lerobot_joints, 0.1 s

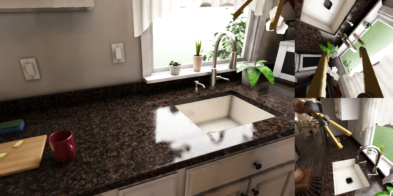R joints 23 -5 105 0 35 -153, 723 -293 662, 66 -27 -70, 64 70 32, 140. Camera 20 468 696, 87 -29 -41, -33 -94 -3
{"j1.pos": 22.6, "j2.pos": -5.2, "j3.pos": 105.1, "j4.pos": 0.0, "j5.pos": 34.6, "j6.pos": -153.2, "grip.pos": 100}

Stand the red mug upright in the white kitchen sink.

{"j1.pos": 22.6, "j2.pos": -5.2, "j3.pos": 105.1, "j4.pos": 0.0, "j5.pos": 34.6, "j6.pos": -153.2, "grip.pos": 100}
